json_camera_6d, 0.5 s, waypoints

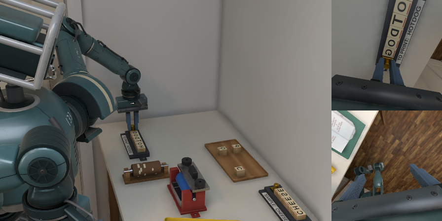R -149 245 658, 0 91 42, -43 38 -82, 110. L -124 60 1734, 2 90 43, -96 14 -25, 15. Base. Camera 830, 0 -91 -42
{"right": {"position": [-0.149, 0.245, 0.658], "rotation": [0.901, 0.182, -0.394, -0.434, 0.381, -0.816], "gripper": 0.110}, "left": {"position": [-0.124, 0.060, 1.734], "rotation": [0.287, 0.405, -0.868, -0.958, 0.136, -0.253], "gripper": 0.015}, "base": [0.000, 0.000, 0.000]}

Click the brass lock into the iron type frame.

{"right": {"position": [-0.149, 0.245, 0.657], "rotation": [0.901, 0.182, -0.394, -0.434, 0.381, -0.816], "gripper": 0.110}, "left": {"position": [-0.124, 0.069, 1.738], "rotation": [0.289, 0.407, -0.867, -0.957, 0.138, -0.255], "gripper": 0.000}, "base": [0.000, 0.000, 0.000]}
